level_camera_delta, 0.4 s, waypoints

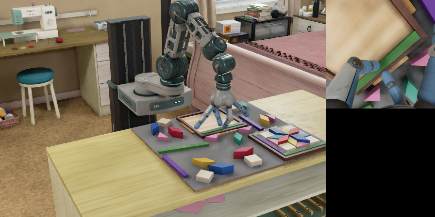R 228 779 1694, 0 100 0, 44 0 -90, 13, tips 0 -16 157, 124 0 138, 0 16 157, -124 0 138. Base. Camera 825, -1 38 92, 100 3 0

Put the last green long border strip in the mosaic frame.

R484475486500500500501t500500500i500500501m500500500r501500500 B501500500
